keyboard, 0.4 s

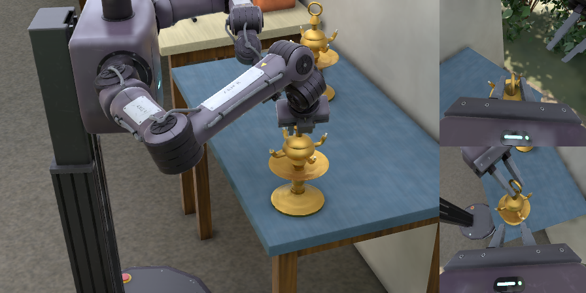R 149 817 1321, 2 82 57, 100 -6 4, 33. L 161 848 1444, 59 61 -53, -67 0 -74, 30. Base. Camera 1910, -2 54 84, 100 4 0

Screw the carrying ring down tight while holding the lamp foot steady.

R> r1 w5 q1 L> a5 r6 w5
